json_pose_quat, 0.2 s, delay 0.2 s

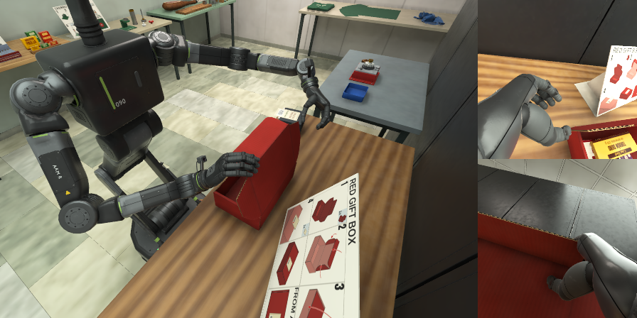R 549 16 236, 86 50 -8, 10 -1 100, 25, tips 16 32 123, 20 74 127, 3 70 127, -13 64 123, -29 66 110. L 608 349 213, 0 -79 -61, -99 -6 8, 45, tips 15 -17 125, 21 -77 125, 4 -77 126, -12 -77 122, -28 -80 109. Base. Camera 755 -369 712, -39 59 -71, 84 54 -1
{"right": {"position": [0.549, 0.016, 0.236], "rotation": [0.323, 0.386, 0.627, 0.595], "gripper": 0.025, "thumb": [0.016, 0.032, 0.123], "index": [0.020, 0.074, 0.127], "middle": [0.003, 0.070, 0.127], "ring": [-0.013, 0.064, 0.123], "little": [-0.029, 0.066, 0.110]}, "left": {"position": [0.608, 0.349, 0.213], "rotation": [0.329, 0.667, -0.601, 0.295], "gripper": 0.045, "thumb": [0.015, -0.017, 0.125], "index": [0.021, -0.077, 0.125], "middle": [0.004, -0.077, 0.126], "ring": [-0.012, -0.077, 0.122], "little": [-0.028, -0.080, 0.109]}, "base": [0.000, 0.000, 0.000]}

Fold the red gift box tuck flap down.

{"right": {"position": [0.541, 0.003, 0.248], "rotation": [0.269, 0.439, 0.652, 0.557], "gripper": 0.051, "thumb": [0.015, 0.016, 0.125], "index": [0.022, 0.081, 0.124], "middle": [0.005, 0.084, 0.123], "ring": [-0.012, 0.082, 0.120], "little": [-0.024, 0.087, 0.107]}, "left": {"position": [0.612, 0.349, 0.210], "rotation": [0.330, 0.667, -0.600, 0.294], "index": [0.021, -0.077, 0.126], "middle": [0.004, -0.078, 0.125], "ring": [-0.012, -0.078, 0.121], "little": [-0.028, -0.080, 0.110]}}
